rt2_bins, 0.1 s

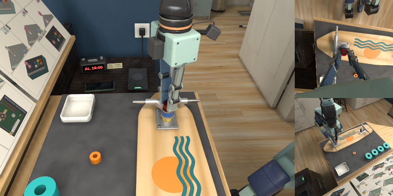R 415 -239 106, 0 0 -100, -11 99 0, 23. Base. Camera 603 149 466, -25 -73 -64, -95 32 0

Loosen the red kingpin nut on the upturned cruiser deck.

0 128 128 128 128 128 168 223 128 128 128
